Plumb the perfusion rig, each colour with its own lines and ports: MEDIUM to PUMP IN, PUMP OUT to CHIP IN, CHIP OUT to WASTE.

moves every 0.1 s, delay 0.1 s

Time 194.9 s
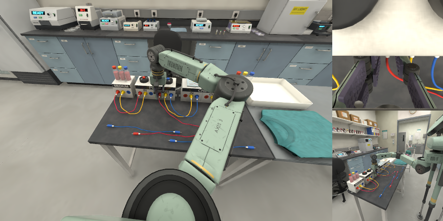C547 R488607387500600500600500491024e549552321 E505547

hold
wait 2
R500495499500504500500
R501490497500509500500
R504487493500514500500e505489493
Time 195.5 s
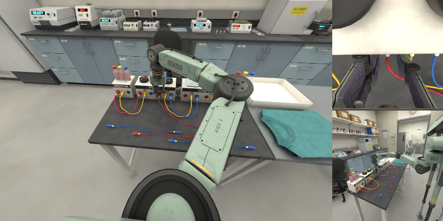C547 R488606387500600500599500487024e549552321 E505547

R508488488500517500500e509489490
R514492482499519500500e516489484
R519496478499520500500e521492480
R521499477500519501500e522492478
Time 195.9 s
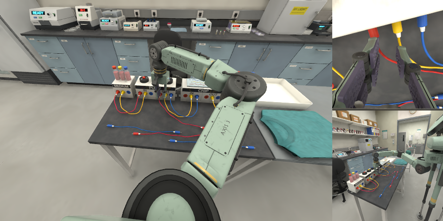C547 R492602381500600500593500463024e553547317 E505547

R523500477500519500500
R524499477500519500500
R525500477499520500500
R525500478499520500500
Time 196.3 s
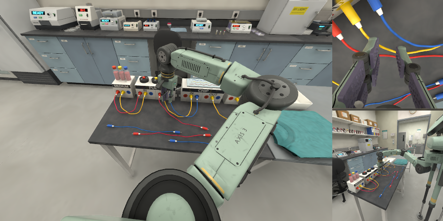C547 R501602372500600501579500439024e562544307 E505547

R525500479499519500500
R525500479500519500500
R526500479500519500500e518501473
R526500479499519500500e519509474
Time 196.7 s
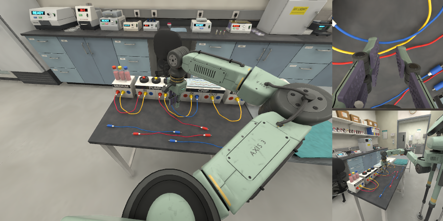C547 R512602363500600501559500419024e571543296 E505547

R526500480499519500500
R526500480500519500500
R526500480500519500500
R527500480499520500500
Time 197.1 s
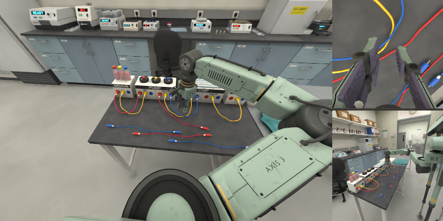C547 R523601354500600501535501406024e578545284 E505547

R527500481499519500500
R527500480499519500500
R527500480500519500500e507495467
R526500481500519500500e505493468
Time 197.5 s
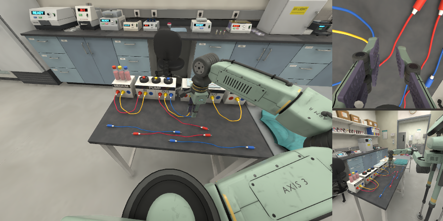C547 R534601346500600500507500400024e582544271 E505547

R525500482500519500500
R522500484499519500500
R518500487499519500500
R511500491499515499500
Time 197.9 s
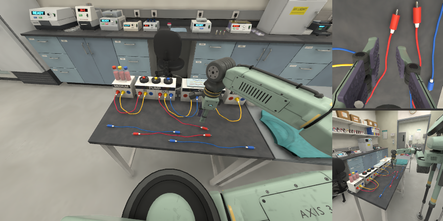C547 R544602339499600500480500402024e584543259 E505547

R507500495500511499500
R503500498500506500500
hold
hold
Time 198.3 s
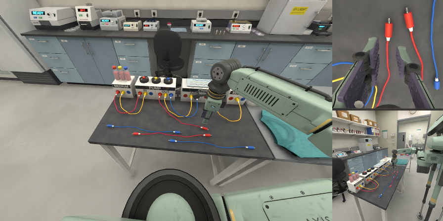C547 R546602337500600500467500406024e584541255 E505547

R500507499500501500500
R501514499500503500500
R501525499500504500500e502507500
R500533499500503500500e503510502
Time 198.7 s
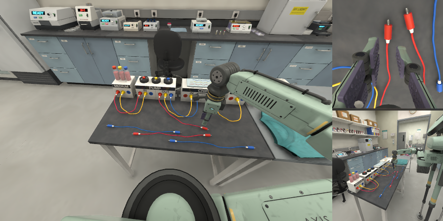C547 R546605337500600500464500407024e585543255 E505547

R500532499
R500523500
R500513500
R500506500
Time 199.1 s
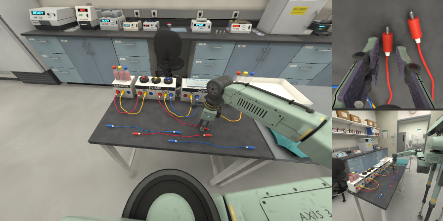C547 R547617336500600500462500407024e586547255 E505547

R500502500
hold
hold
R500500500500500500476
hold
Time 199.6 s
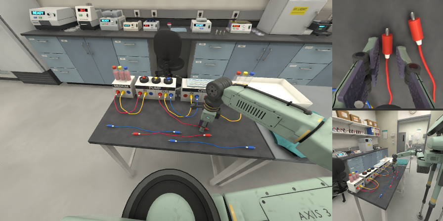C547 R547618336500600500462500407024e586548255 E505547

hold
hold
hold
hold
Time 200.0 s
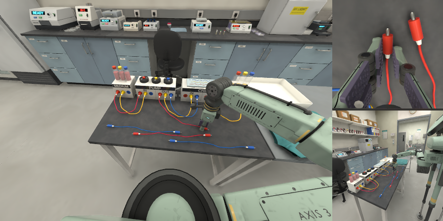C547 R546618336500600500462500407013e586548255 E505547

hold
hold
hold
hold
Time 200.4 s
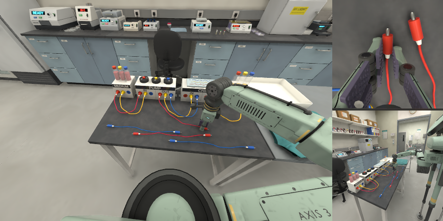C547 R546618336500600500462500407012e586548255 E505547

R500493501500497500500
R500486501500492500500
R498479504500487500500
R496474507500482500500
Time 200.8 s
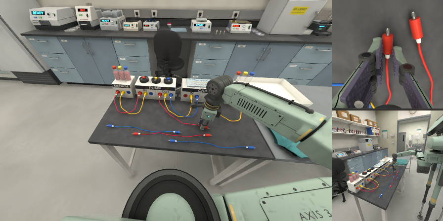C547 R546615337500600500467500406012e586547255 E505547

R494474512500480500500e496491513
R493477515500480500500
R492483517500480499500
R491490518500480500500
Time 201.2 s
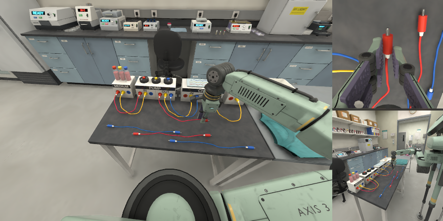C547 R544605341500600500493500400012e585545260 E505547

R491495518500479500500
R491499518500479500500
R491500518500479500500
R491500519500480500500e495503521
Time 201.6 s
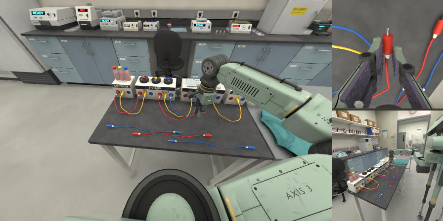C547 R541602348500600500523500403012e584546269 E505547

R491500518501481500500
R491500518501480500500
R491500518501480500500
R491500518500480499500
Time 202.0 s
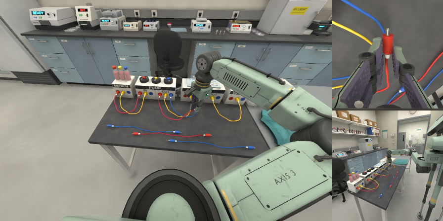C547 R537602356500600500550500413012e582548278 E505547

R492500518500480499500
R492501519500480500500e492502519
R492501518500480500500
R492500518501480500500
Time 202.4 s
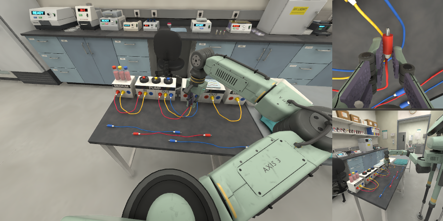C547 R533602364500600500573500431012e579550286 E505547

R492500519501479500500
R493500519500480500500
R493500519500480500500
R494502518500480500500e491503516
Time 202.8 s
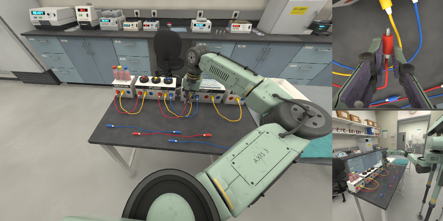C547 R530602371500600500590500455012e575552294 E505547

R495507516501480500500e493505513
R497512513501481500500e495508510
R498513509500486500500
R499509505500492500500
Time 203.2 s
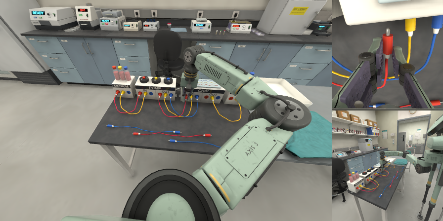C547 R528605378500600500598500483012e572555300 E505547

R500505502501496500500
hold
R500500500500500500500
hold
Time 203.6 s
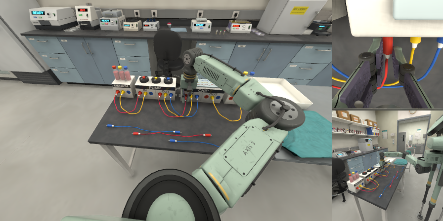C547 R528607379500600501600500491012e572557301 E505547

R500499501
R500500504
R501500507
R501500509
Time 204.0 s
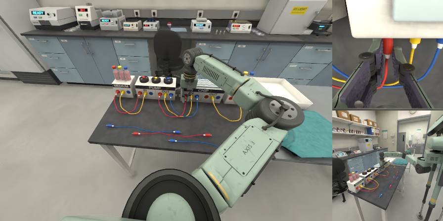C547 R528607380500600500600500490012e571557301 E505547

R501500509501500500500
R501500510503500500500
R501500513
R501500514503500499500
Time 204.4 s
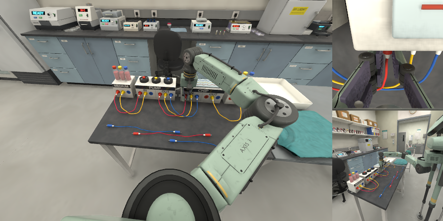C547 R528607383500600500600500491012e570557304 E505547

R501500515504500499500
R501500511
hold
hold
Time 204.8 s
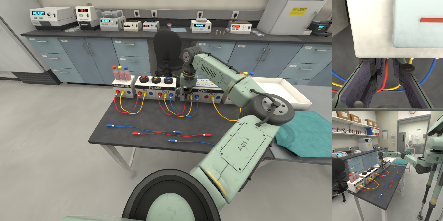C547 R528607384501600500600499491012e569557305 E505547

R500500508503501500500
R500500504502501500500
R500500501501501501500e502497497
R500500499
R499500499
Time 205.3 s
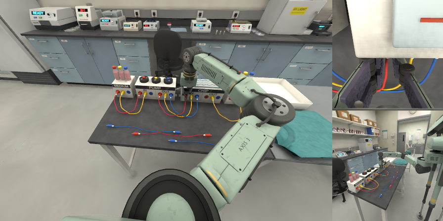C547 R528607384500600500600500491012e569557304 E505547

R499500499
hold
hold
R499500499499500500512
hold
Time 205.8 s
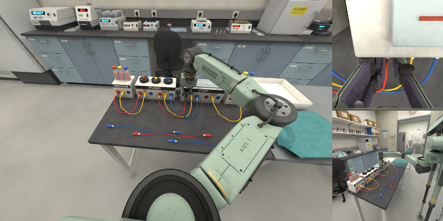C547 R528607384500600500600500490012e570557304 E505547

R500500499500500500500
hold
hold
hold
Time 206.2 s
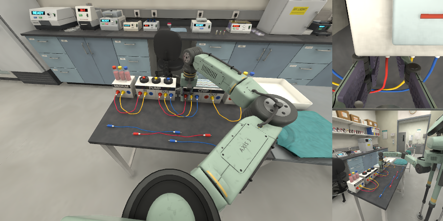C547 R528607383500600500600500490024e570557304 E505547

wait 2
R499495499500497500500
R496490497500493500500
R489487492500489500500
R481488486500485500500
